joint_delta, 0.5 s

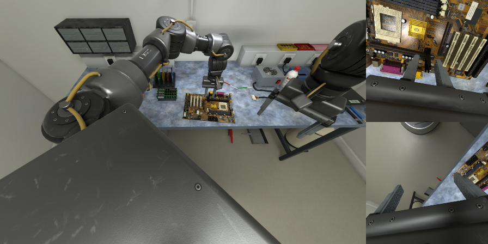R joints 143 -5 -133 105 -31 41 -159, 456 -18 1142, 0 0 -100, 0 100 0, 110. L joints 93 30 -110 67 -74 9 166, 621 324 912, 0 0 -100, -61 79 0, 34. Torso joints 766. Camera 101 50 1450, 40 39 -83, 70 -72 0

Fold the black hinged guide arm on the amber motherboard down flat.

L500501500504500495504472
